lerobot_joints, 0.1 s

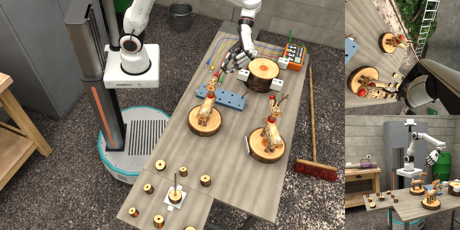R joints 5 17 95 -77 101 9, 501 -216 1175, -69 -28 -67, 56 -79 -24, 0, tips 20 56 177, 24 78 178, 10 65 89, -14 61 80, -31 60 72. Torso joints 595. Base. Camera 244 -1112 2026, 1 60 -80, 100 -2 0
{"j1.pos": 5.4, "j2.pos": 16.6, "j3.pos": 94.9, "j4.pos": -77.4, "j5.pos": 100.7, "j6.pos": 8.8, "grip.pos": 0, "thumb_x.pos": 19.5, "thumb_y.pos": 56.2, "thumb_z.pos": 176.7, "index_x.pos": 23.9, "index_y.pos": 78.4, "index_z.pos": 177.7, "middle_x.pos": 9.6, "middle_y.pos": 64.5, "middle_z.pos": 88.7, "ring_x.pos": -14.1, "ring_y.pos": 60.8, "ring_z.pos": 79.6, "little_x.pos": -31.1, "little_y.pos": 59.7, "little_z.pos": 72.4, "t1.pos": 595.0, "forward.pos": 0.0, "left.pos": 0.0, "turn_left.pos": 0.0}

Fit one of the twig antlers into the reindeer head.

{"j1.pos": 5.4, "j2.pos": 16.6, "j3.pos": 94.6, "j4.pos": -77.5, "j5.pos": 101.0, "j6.pos": 8.4, "grip.pos": 0, "thumb_x.pos": 21.5, "thumb_y.pos": 65.1, "thumb_z.pos": 174.1, "index_x.pos": 24.9, "index_y.pos": 70.0, "index_z.pos": 174.9, "middle_x.pos": 9.4, "middle_y.pos": 64.0, "middle_z.pos": 89.3, "ring_x.pos": -14.5, "ring_y.pos": 61.0, "ring_z.pos": 79.4, "little_x.pos": -30.3, "little_y.pos": 59.2, "little_z.pos": 72.8, "t1.pos": 595.0, "forward.pos": 0.1, "left.pos": -0.1, "turn_left.pos": 0.0}
